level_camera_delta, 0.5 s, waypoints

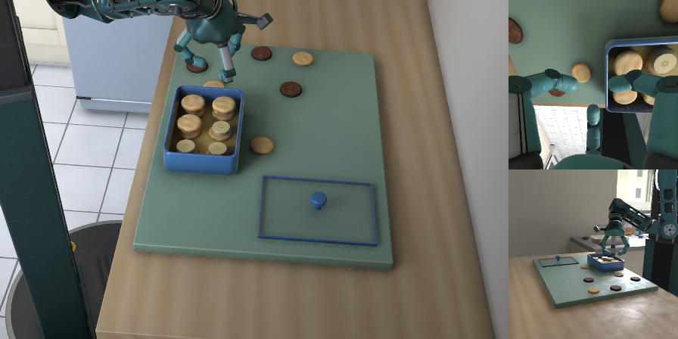R -35 820 1058, 7 99 11, -61 13 -79, 43, tips 0 -30 136, 26 15 136, -25 15 136. Base. Camera 1829, 3 72 70, 100 -4 0

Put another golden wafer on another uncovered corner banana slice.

R494515524492461502505t500498501i502501501m497501501 B500500500
